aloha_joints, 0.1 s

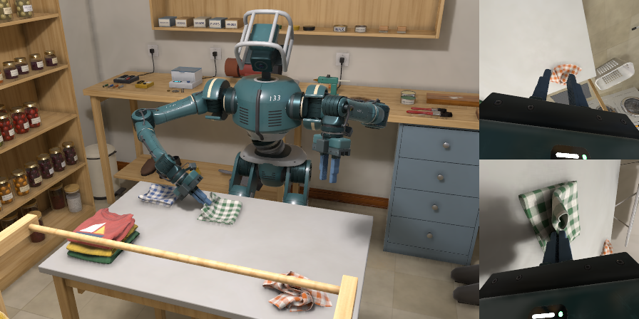R joints 76 52 -95 99 124 -45 23, 458 -103 838, 0 75 -66, -2 66 75, 3. L joints 104 48 -83 72 88 -97 -15, 578 343 1064, 25 0 -97, 62 77 16, 31. Torso joints 329. Base. Camera 1778 491 1661, -86 -30 -41, -32 95 -2
[1.824, 0.839, -1.446, 1.263, 1.533, -1.695, -0.265, 0.28, 1.322, 0.915, -1.650, 1.721, 2.166, -0.786, 0.401, 0.02, 0.329, 0.000, 0.000, 0.000]

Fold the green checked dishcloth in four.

[1.823, 0.839, -1.446, 1.263, 1.533, -1.695, -0.266, 0.28, 1.206, 0.941, -1.576, 1.681, 2.277, -0.772, 0.228, 0.12, 0.329, 0.000, 0.000, 0.000]
